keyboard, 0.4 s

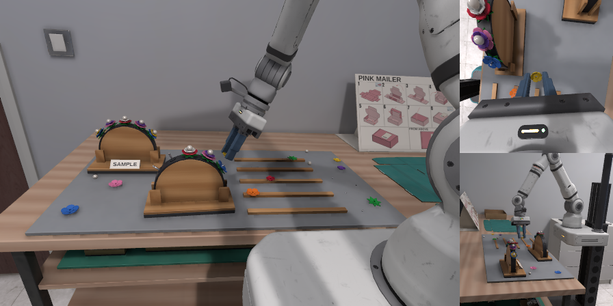R 11 265 593, -42 90 -11, -29 -2 96, 24. Base. Camera 367, 2 41 91, 100 -5 0

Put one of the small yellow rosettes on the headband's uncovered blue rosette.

> d21 r25 s48 k5 e7 j12 x2
